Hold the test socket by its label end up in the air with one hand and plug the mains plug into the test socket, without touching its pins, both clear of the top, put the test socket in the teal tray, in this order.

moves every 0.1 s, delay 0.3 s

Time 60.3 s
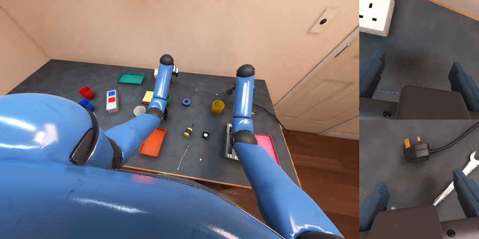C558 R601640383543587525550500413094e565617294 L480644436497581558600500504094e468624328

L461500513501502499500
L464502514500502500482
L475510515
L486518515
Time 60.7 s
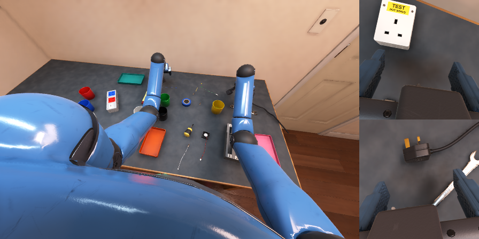C558 R601640383543587525550500414094e565617294 L464644441499581559600499502086e460622331

L495519512
L499514508
L500512507
L500511507
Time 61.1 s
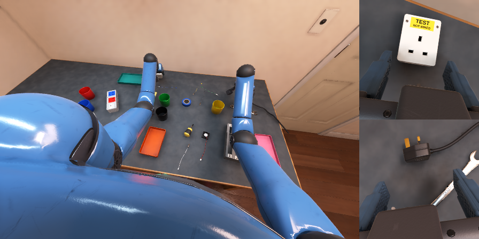C558 R601640383543587525550500414094e565617294 L457650448500581559600500501076e456617335

L500510505
L500507504
L500503502
hold
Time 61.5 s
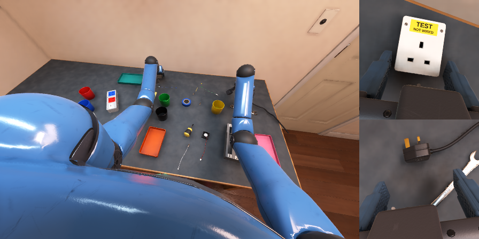C558 R601640383543587525550500414094e565617294 L457655451500581559600500501076e456615336

hold
L500499500500500500468
L500500500
hold
hold
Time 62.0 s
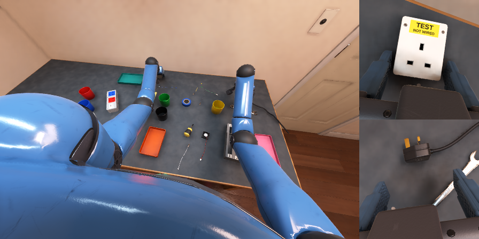C558 R601640383543587525550500414094e565617294 L457656451499581559600500501076e456614337

hold
hold
hold
hold
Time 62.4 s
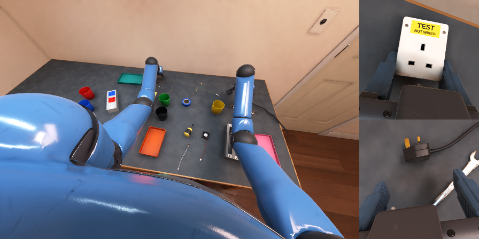C558 R601640383543587525550500414094e565617294 L457656451499581559600500501060e456614337

L500496500
L501493499500499500500
L506490494500495500500
L512490486500490500500
L519489479501485500500
L524491475501481500500
L527494473500479500500
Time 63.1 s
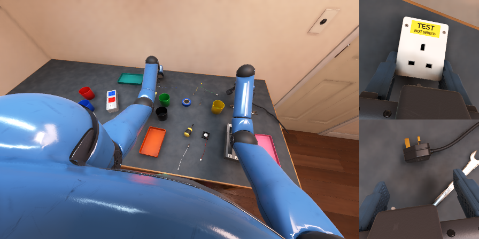C558 R601640383543587525550500414094e565617294 L458654450498581558600500504060e457615336

L527496472500478501500
L527497471500478501500
L527498471500477500500
L527498472500477500500
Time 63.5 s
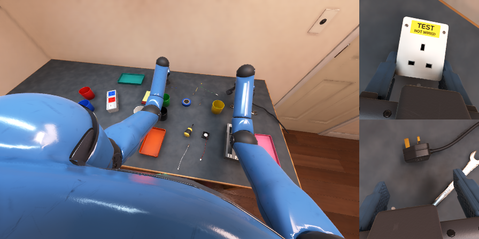C558 R601640383543587525550500413094e565617294 L467651440483581556595499531060e466622330

L528498472500477500500
L528499472500477500500
L527500472499478500500
L526500473499478500500
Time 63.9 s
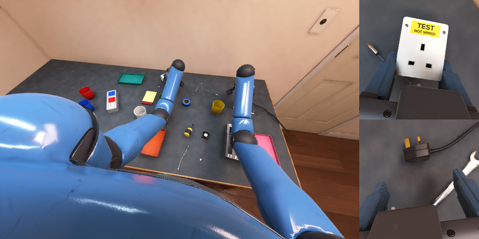C558 R601640383543587525550500413094e565617294 L481650426462581546577500564060e479623326

L525500473500478500500
L525503473500479500500
L523506475500480500500
L518509481500484500500
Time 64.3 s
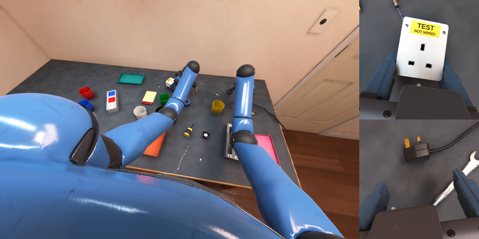C558 R601640383543587525550500413094e565617294 L492650414449581530551500586060e488617326

L512512487500489500500
L506511493
L502506498500498499510
L500503500500499499508
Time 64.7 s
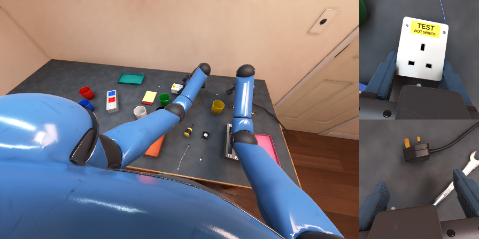C558 R601640383543587525550500413094e565617294 L501653406443580517528500596060e494613327

L500500500500500500500
hold
hold
hold
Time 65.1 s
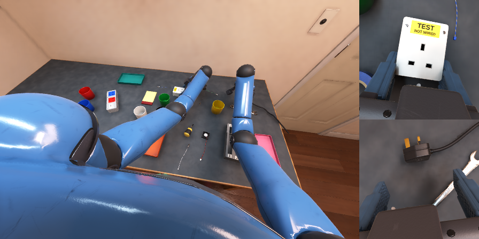C558 R601640383543587525550500414094e565617294 L502656404443581513522500597060e495611327

L499500500
hold
hold
hold
R503501501501500500493 L499499500499500495500
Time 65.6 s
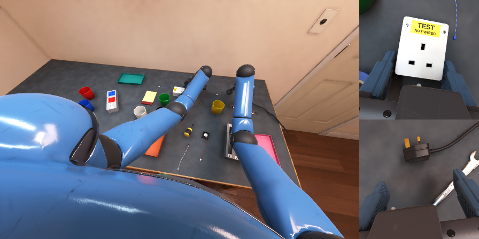C558 R601640383543587525550500414094e565617294 L502656404443581513523500597068e495612327

R506503503502499501478 L497500501497500489500
R509506505503499502500 L495500502496500483500
R512507506504499502466 L495500501495499478500
R512508506503499502500 L495500501494499476500
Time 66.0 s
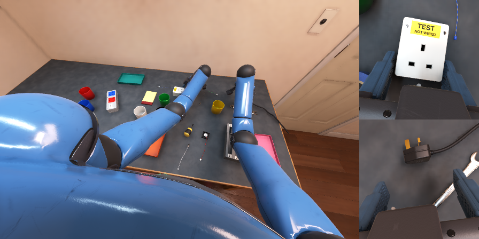C558 R602641384542587527551502414094e566617294 L502656404449585512523500597068e492613328

R511509505503499502500 L495499501495500476500
R507507504 L494499501495500476500
R504506502 L494499501494500476500
R503505502501500500500 L495500501494500476500
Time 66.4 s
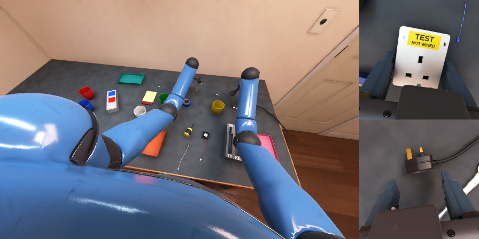C558 R607644386539587531552507415060e569617293 L500656405481598505522499598068e482617329

R504506502 L495500501494500476500
R504506502 L495500501494500476500
R503506502 L495499501494500476500
R502506502 L495500501495500476500
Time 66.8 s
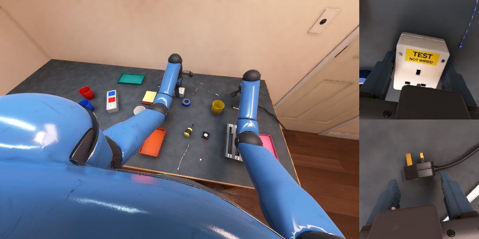C558 R609647387539586532552509415060e570618293 L498656405513599497522500598068e473619331

R502506502 L495499501495500475500
R503506502 L495499500494500475500
R503506502 L495499501495499477500
R502505501 L496500501496500481500
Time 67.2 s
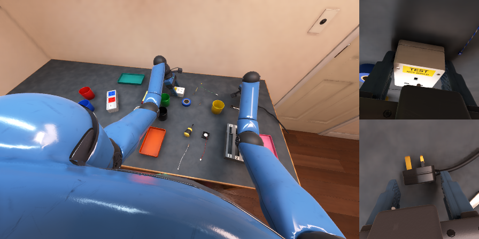C558 R610650388539586532552509415060e571617293 L495656405551585489522500598068e460619333

R501503501500500501471 L497499501497500486476
R501501501 L498499500498500493500
hold
hold
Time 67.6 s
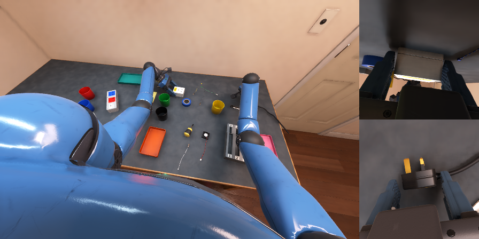C558 R611652389539586532552509415060e571617293 L494656406572567484522500598068e454617335

hold
hold
hold
hold
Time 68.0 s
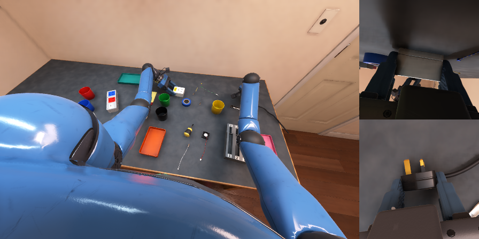C558 R612652389538587532552509415047e572616294 L493656406575564483522500598059e452615336

R500490499 L501489500
R500478499 L502478500501500500500
R505466500503499499500 L509467501506502501500
R510458500506499499500 L518460503510505502500
R514452499509498500500 L528458506516508504500
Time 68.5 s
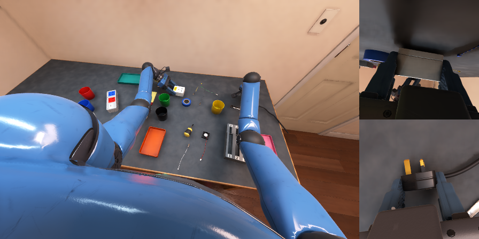C558 R611648389538587532552509415047e572615294 L494652406574565484522499598059e452616335

R517449498511497501500 L535459509520509505500
R517447497511497501500 L537461511521510505500
R515445496511496502500 L536461512521511505500
R511444496510496503500 L533463511519510505500
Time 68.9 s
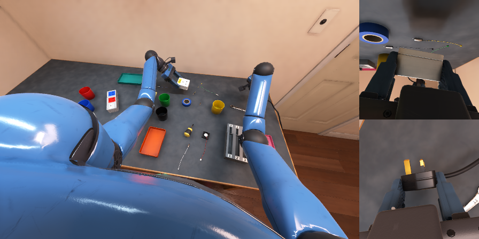C558 R617628389537582544554520419047e576615293 L505635409569572492532479592059e460614337

R509443495509496503500 L531464510518510505500
R507442494509496505500 L532463510518511505500
R503444493509495506500 L533461510518512506500
R497446492509494508500 L534459509519513506500
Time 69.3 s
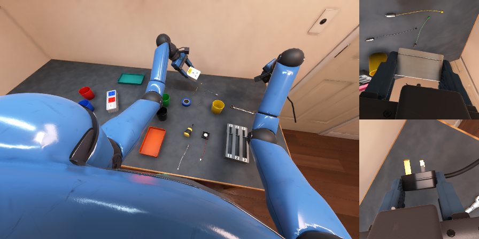C558 R622604387531575558558534426047e582610295 L520618414562578504549458576059e470606340

R489450490509494509500 L534458508519513506500
R479458489509493510500 L534457506518514507500
R470466489508493511500 L534455504518515507500
R463470489507493512500 L533455502518516506500
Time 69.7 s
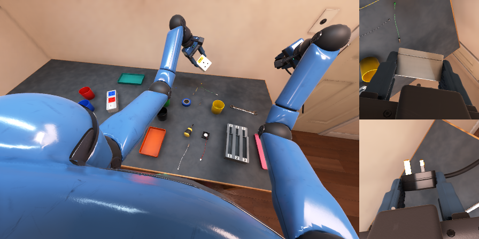C558 R621580384517569570559550437047e589601296 L535601418556581515566445551059e480593343

R458471491506493513500 L532455498517517506500
R454471493505492514500 L532455494516517506500
R451472495505492515500 L531454490516518506500
R447478498505492516500 L530454484515519505500
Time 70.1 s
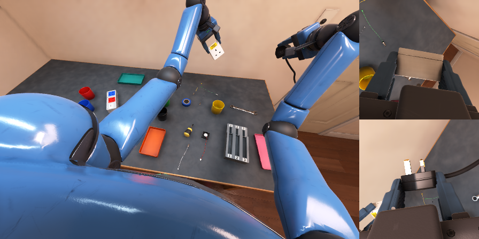C558 R606566379498562578554567449047e590599297 L549582419552582523581444518059e491576344

R443483502504492517500 L529454479515519504500
R442486506504492516500 L527456475513518503500
R445488509503493515500 L523460473511516502500
R460490513502495512500 L518469476508513502500
